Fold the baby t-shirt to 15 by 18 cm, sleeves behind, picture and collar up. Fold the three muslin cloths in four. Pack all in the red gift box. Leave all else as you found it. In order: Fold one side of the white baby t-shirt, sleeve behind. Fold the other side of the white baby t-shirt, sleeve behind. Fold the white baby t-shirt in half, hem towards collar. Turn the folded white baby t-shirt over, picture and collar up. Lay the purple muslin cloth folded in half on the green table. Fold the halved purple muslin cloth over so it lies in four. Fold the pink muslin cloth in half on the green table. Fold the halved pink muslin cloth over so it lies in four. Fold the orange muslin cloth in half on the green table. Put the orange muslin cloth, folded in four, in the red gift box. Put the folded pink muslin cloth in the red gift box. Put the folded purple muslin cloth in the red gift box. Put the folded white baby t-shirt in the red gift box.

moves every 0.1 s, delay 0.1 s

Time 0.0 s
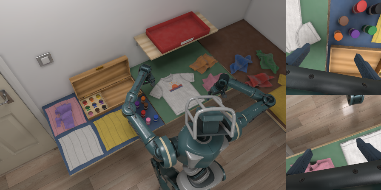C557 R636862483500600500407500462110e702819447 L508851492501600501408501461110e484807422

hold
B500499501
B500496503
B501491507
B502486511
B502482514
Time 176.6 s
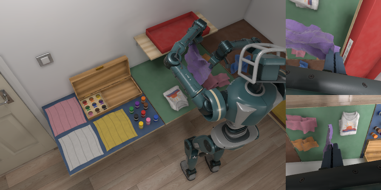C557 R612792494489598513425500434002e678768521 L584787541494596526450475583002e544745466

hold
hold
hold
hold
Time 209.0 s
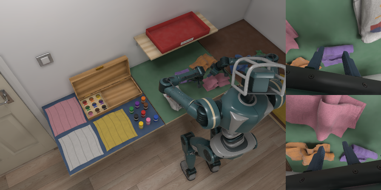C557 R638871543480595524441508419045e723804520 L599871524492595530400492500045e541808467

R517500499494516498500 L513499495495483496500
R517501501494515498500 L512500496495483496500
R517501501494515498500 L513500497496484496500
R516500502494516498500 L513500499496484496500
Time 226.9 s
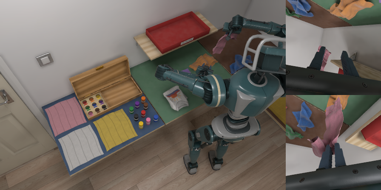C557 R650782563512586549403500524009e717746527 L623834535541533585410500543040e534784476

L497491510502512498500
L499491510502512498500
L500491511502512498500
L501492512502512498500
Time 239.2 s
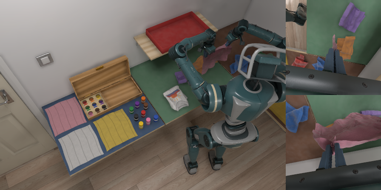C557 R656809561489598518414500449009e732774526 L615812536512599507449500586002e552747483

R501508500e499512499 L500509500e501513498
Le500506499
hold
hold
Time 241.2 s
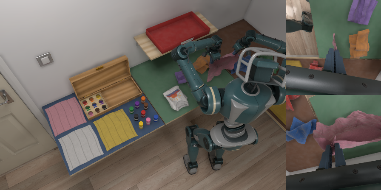C557 R671818549491598519410500456009e748782520 L627819528513599504472500596002e557752486

R512506483500503499500 L507503486499506500500
R511505482500503499500 L507504485499506500500
R511505482 L507504484500506501500
R510506481500502499500 L506504483500505501500
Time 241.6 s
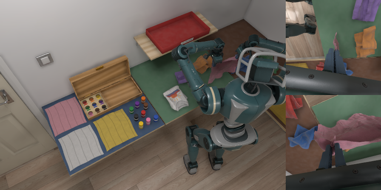C557 R676820541491598519408500460009e753784517 L630821522514599503481500598002e557752487

R509506480500503499500e510498493 L506504483500505500500
R509506480 L505505483499505500500
R507504484500502500500 L503504486
R505503489 L502502489500502501500
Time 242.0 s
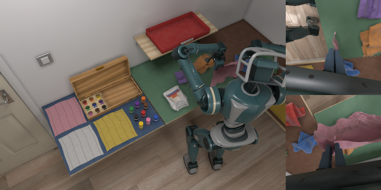C557 R679823533492598520407500463009e757784514 L633822515514599502487500599002e558752486

R503502494 L500501494500502501500
hold
hold
R501500501
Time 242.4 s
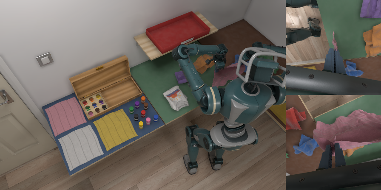C557 R680823530492598520407499464009e759784513 L634823512514599502490500599002e558752486

hold
hold
hold
hold
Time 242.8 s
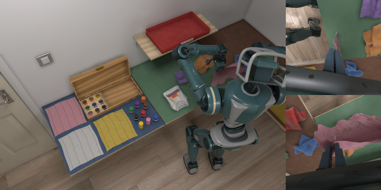C557 R680823530492598519407499464009e759784513 L634823512514599501490500599002e558752486

hold
hold
hold
hold
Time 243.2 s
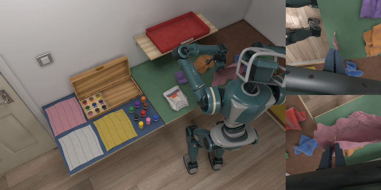C557 R680823530492598519407499464009e759784513 L634823512514599501490500599002e558752486

hold
hold
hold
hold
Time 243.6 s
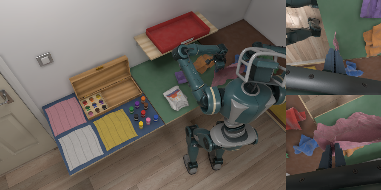C557 R680823530492598519407499464009e759784513 L634823512514599501490500599002e558752486

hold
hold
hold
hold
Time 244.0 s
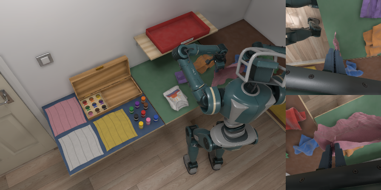C557 R680823530492598519407499464009e759784513 L634823512514599501490500599002e558752486

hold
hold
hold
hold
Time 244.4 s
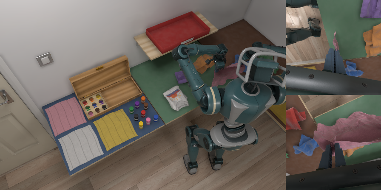C557 R680823530492598519407499464009e759784513 L634823512514599501490500599002e558752486

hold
R502504499 L500500498
R502509498 L500501497
R502514498 L500504497
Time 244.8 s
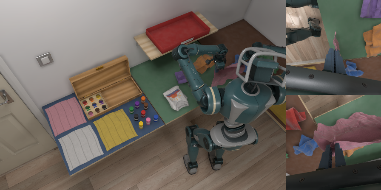C557 R680825529492598519407500464009e759784513 L634823512514599501490500599002e558752486

R502517499 L499507498
R501518501 L499509500
R500518503 L498511502
R499516507 L496512506
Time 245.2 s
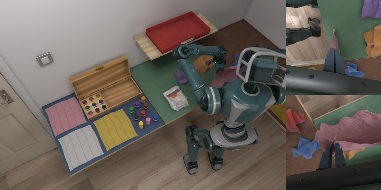C557 R680831529492598519407499464009e759787512 L634826512514599501490500599002e558752487

R498513511 L494512510
R496511515 L493511513
R495510516 L492510515
R495510517 L492509515
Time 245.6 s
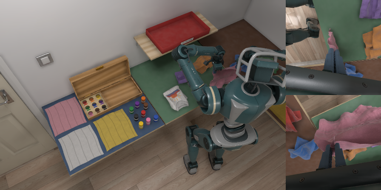C557 R678837534492598519407499464009e758790514 L633831516514599501490500599002e558755489

R495509517 L492508515
R495508517 L492508515
R495508517 L492508516
R496509516e493501505 L492508516
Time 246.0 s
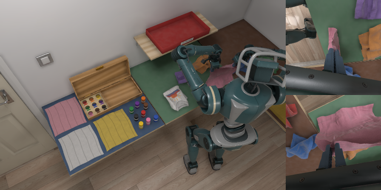C557 R676840541492598519407499464009e755792516 L630835523514599501490500599002e558759491

R496510515e493500504 L492509514
R496510515 L493509513
R496511515 L493510513
R496511515 L493511513
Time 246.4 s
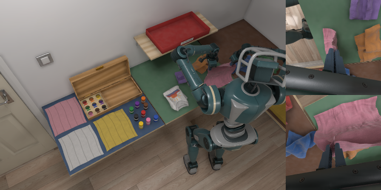C557 R673844547492598519407500464009e752793518 L628839529514599501490500599002e558762493

R497512514 L493512513
R497513513 L493513512
R497513513 L494513512
R497513513 L494513512
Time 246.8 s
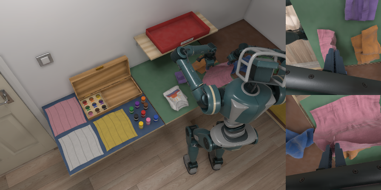C557 R671849552492598519407500464009e749795520 L626844535514599501490500599002e558765495

R497514513 L494513511
R497515512 L494515510
R497515512 L493515511
R497516512 L494516511
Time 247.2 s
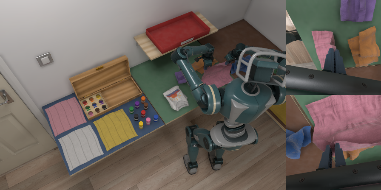C557 R669855557492598519407500464009e746798521 L624850539514599501490500599002e559769497

R498516511 L494516510
R498517511 L494517509
R498517510 L495516509
R499514508 L496514507
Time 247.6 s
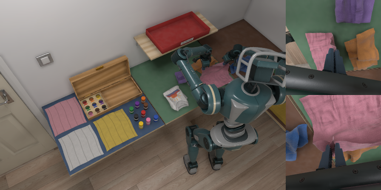C557 R668862561492598519407500464009e743801523 L622856544514599501489500599002e560774499

R500510505 L497510505
R501505503 L497505502
hold
L498500500
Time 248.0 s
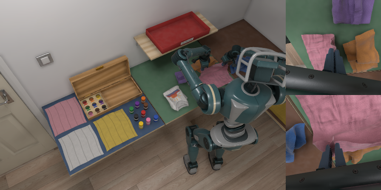C557 R667865563492598519407500464009e741803523 L621860545514599501490500599002e561777500

hold
R502501501
L498500499
R503503498 L500502497
R505505496 L502505494501500501500
R507507493501499500500 L504508491501501501500e502496500
R509509491e511500495 L506510489502501501500
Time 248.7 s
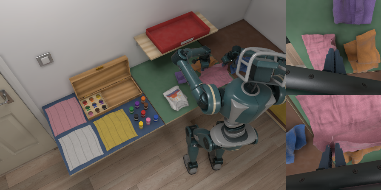C557 R668866562492598519407500464009e742804523 L622861544514599502489500599002e561777500

R510510489 L507511488502501501500
R510510490 L507511487502501501500
R509510490501500499500 L507511487501501501500
R509510490501499500500 L507512488502501502500
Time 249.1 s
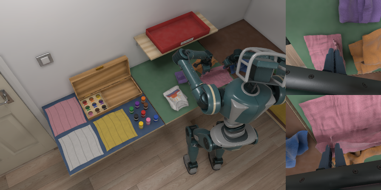C557 R671870558491598520407500463009e746804520 L625866540513599505491496599002e563776501

R510511490 L507512488502501502500
R510512490 L507512488502501502500
R510512490501500499500 L507512489503502502500
R510511491 L507512489
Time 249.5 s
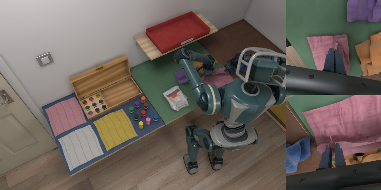C557 R674874553491597521408499462009e750806518 L629870535511599508492493599002e566776502

R509510492501499500500 L507511490502501501500
R508509493 L509511489502502501500e494526502
R507508494 L508510490502503501500e476562496
R506509493 L505511491503501502500e473582488
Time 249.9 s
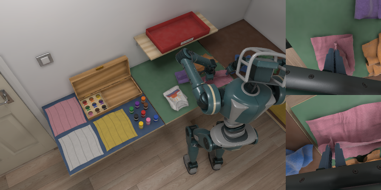C557 R677878549490597522408500461009e753808515 L633875530510599511495490599002e567781504

R506509491 L503512492503500502500e484570486
R507509490500499500500 L505512490503501502500e495551488
R506509490500498500500 L505512488503501502500e500541489
R504510491 L503513488e500534489
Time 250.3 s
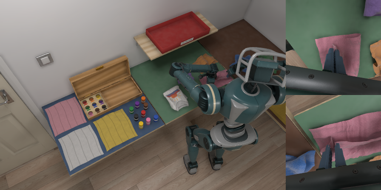C557 R680882546490597522408500460009e756809513 L635880526508599514496486599002e560809499

R501509491500499500500 L501512488502500502500e500529489
R497509490500499500500 L497511488502501502500e497526487
R494509490 L494510487502501502500e494522485
R492507491500499500500 L492509489502500501500e493515487
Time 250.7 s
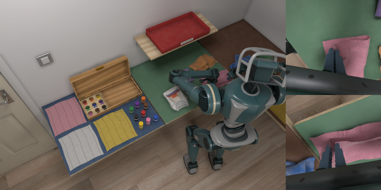C557 R680886542490597522409500459009e757811512 L635885521506598517497483598002e559822494

R494505494 L494506492e494508491
R497503497 L496503496e497504496
hold
hold
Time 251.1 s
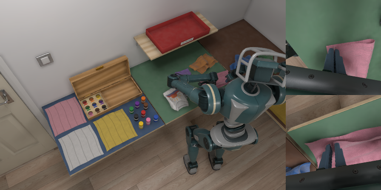C557 R678888539489597522409500458009e755813513 L633888518506598519497481598002e557827490

hold
hold
hold
hold
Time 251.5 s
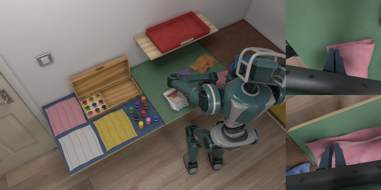C557 R678888539489597522409499458009e755813513 L633888518505598519497481598002e557827490

hold
R500500500501499499527 L499500500500500501518
hold
R499500500500500500500
hold
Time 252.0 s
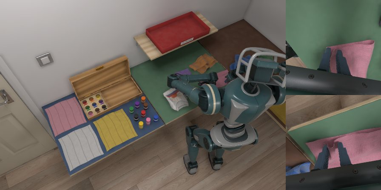C557 R678889539490597522410501457028e755813513 L632888518504598519497481598019e557827491

hold
hold
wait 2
R504499501 L503501496500503499500
R509499503 L505501493500506499500e501508495
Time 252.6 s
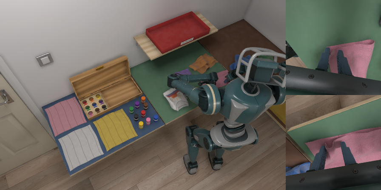C557 R678889539490597522409500458036e754813513 L632888518505598519498481598020e557826491

R512499505 L506501491500509500500e501511493
R512499505 L505501491500511500500e501507496
R509497503 L504498493500512500500
R506494501 L502494497500512500500
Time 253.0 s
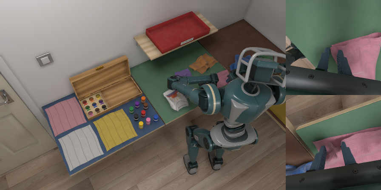C557 R682888541490597522409500458036e758812511 L635888514508598518512481598020e557829489

R504489500 L501489499500512500500
R504486500 L500485499500512500500
R503482501 L500480499500511500500
R502480500e503488500 L500478499500510500500
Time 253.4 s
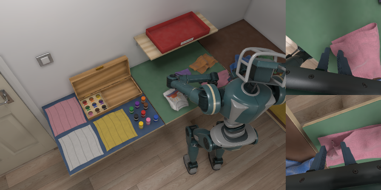C557 R684883541490597522409500458036e760809509 L635883513511598517529481594020e556826490

R501482500 L501481499500509500500
R501487500 L500486500500506500500
R500493501 L500492500500503500500
hold
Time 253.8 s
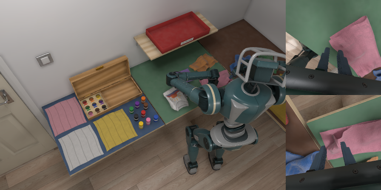C557 R685876541490597522409500458036e762805509 L635875513513598516539481590020e555822491

hold
hold
R499500499501500500510 L500499507497503500526
R497500498502501501500 L500497515494506499500
R495500497502501501500 L501496522491509498500
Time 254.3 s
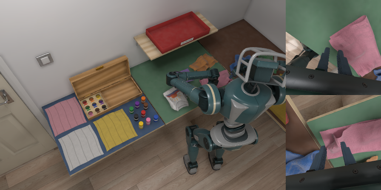C557 R685876541490597523409500458036e762805509 L635875514513598514541482590021e555821492

R493500496502501501500 L503497526489511498500
R491500495503501502500 L504497528490512499500
R490500494503501502500 L505498528491513499500
R489500494503501502500 L506499526493514499500
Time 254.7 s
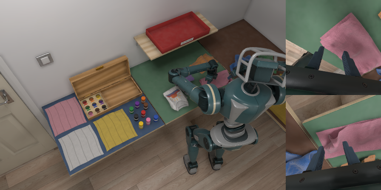C557 R682876539488596526409500459046e761807510 L636874525516599497554494584046e559818496

R488500494504501502500 L508499525495514499500
R487500494504501502500 L510500524497514500500
R486501493504501502500 L511502523499514500500
R484503493504501502500 L512505524500515500500
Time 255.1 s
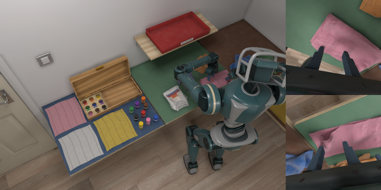C557 R676876537486594532408500461046e758809511 L640873535515598485570500571046e570817502

R481505492505501502500 L513508524500516500500
R480507492505501502500e481511509 L515510522500516499500
R481509493504501502500 L515512520500514499500
R482511494503500501500 L515514516500513500500
